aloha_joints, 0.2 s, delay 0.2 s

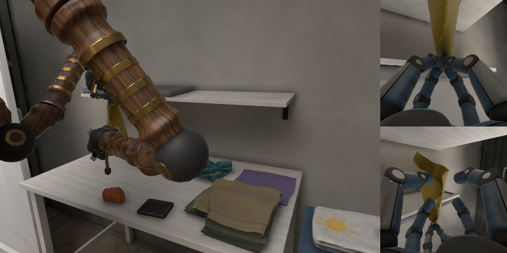R joints 75 40 -140 119 -31 -30 15, 516 84 210, 66 67 -34, -33 67 67, 61, tips 0 -40 179, 40 0 179, 0 40 179, -40 0 179. L joints 92 -28 -106 131 -47 -89 -35, 635 152 399, 64 30 -71, -75 43 -50, 5, tips 0 11 179, 12 -2 179, 1 -14 180, -16 0 178. Torso joints 545. Base. Camera -229 -728 545, 85 46 -25, 47 -88 -3
[1.613, -0.482, -1.852, 2.294, -0.816, -1.549, -0.619, 0.02, 0.000, 0.011, 0.179, 0.012, -0.002, 0.179, 0.001, -0.014, 0.180, -0.016, 0.000, 0.178, 1.302, 0.691, -2.439, 2.070, -0.535, -0.521, 0.264, 0.31, 0.000, -0.040, 0.179, 0.040, 0.000, 0.179, 0.000, 0.040, 0.179, -0.040, 0.000, 0.179, 0.545, 0.000, 0.000, 0.000]

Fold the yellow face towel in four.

[1.614, -0.483, -1.852, 2.293, -0.816, -1.548, -0.618, 0.00, 0.000, -0.005, 0.169, -0.013, 0.000, 0.163, 0.000, 0.013, 0.163, 0.005, 0.000, 0.165, 1.260, 0.693, -2.401, 2.049, -0.506, -0.504, 0.257, 0.25, 0.000, -0.034, 0.179, 0.034, 0.000, 0.179, 0.000, 0.035, 0.179, -0.035, 0.000, 0.179, 0.545, 0.000, 0.000, 0.000]
